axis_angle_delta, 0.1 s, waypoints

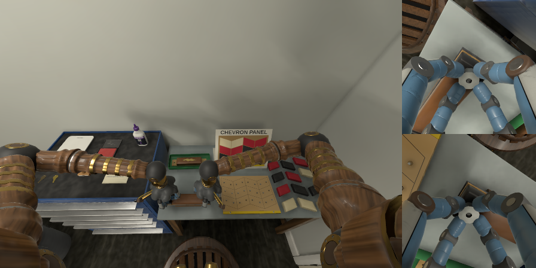R 393 -52 89, -1 0 -100, 28 96 0, 22, tips 0 -21 179, 21 0 179, 1 21 179, -21 1 178. L 403 158 89, 0 -1 -100, 22 97 -1, 24, tips 0 22 177, 22 0 177, -1 -22 177, -22 0 177. Base. Camera 117 -3 886, 68 -4 -73, -6 -100 0

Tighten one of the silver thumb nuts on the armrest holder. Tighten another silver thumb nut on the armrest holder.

right position: -0.1 0.0 0.1; rotation: 0.00 0.00 -1.00 47.2; gripper: 0.8; thumb: 0.0 1.3 -0.7; index: -2.0 0.0 -1.1; middle: 0.0 -1.9 -1.0; ring: 1.7 -0.3 -1.0
left position: 0.0 0.0 0.1; rotation: 0.00 0.00 -1.00 50.5; gripper: 0.9; thumb: 0.0 -1.0 -0.5; index: -1.6 0.1 -0.9; middle: 0.1 1.5 -0.8; ring: 1.5 -0.1 -0.8
base: 0.0 0.0 0.0
